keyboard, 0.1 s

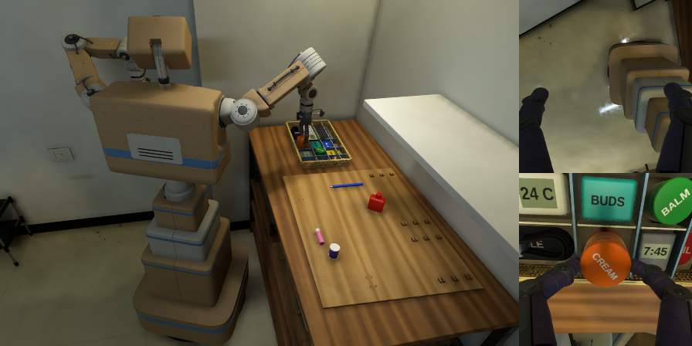R 214 812 1351, 0 100 0, 12 0 -99, 49, tips 0 -33 146, 0 33 146. L -531 717 1414, 0 100 0, 98 0 -20, 126, tips 0 75 146, 0 -74 147. Base. Camera 882, 1 60 80, 100 -1 0

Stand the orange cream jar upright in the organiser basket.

R> f5 x15
